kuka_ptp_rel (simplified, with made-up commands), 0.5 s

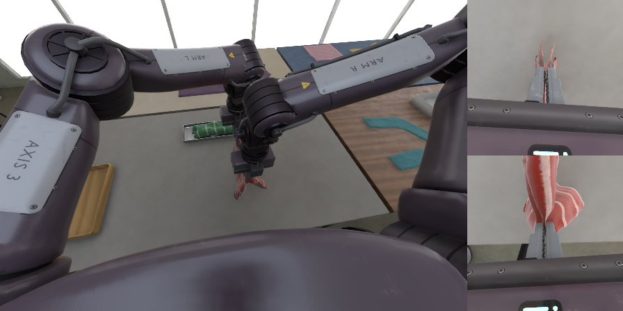R joints 119 31 -112 130 -69 14 2, 344 -93 1007, 0 1 -100, 8 -100 -1, 3. L joints 108 -10 -115 62 -73 29 -13, 528 -80 1005, 0 0 -100, 8 -100 0, 4. Torso joints 762. Base. Head -8 56. Camera 127 -11 1461, 55 -8 -83, -14 -99 0

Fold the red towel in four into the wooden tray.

R: PTP_REL {A1 -0.09, A2 -0.95, A3 0.27, A4 -0.44, A5 -0.14, A6 0.27, A7 0.54}
R: GRIP(0.0)
L: PTP_REL {A1 0.06, A2 0.85, A3 0.21, A4 0.88, A5 0.16, A6 -0.31, A7 0.07}
L: GRIP(4.7)
SET_base({forward 0.0, left 21.2, turn_left 0.02})
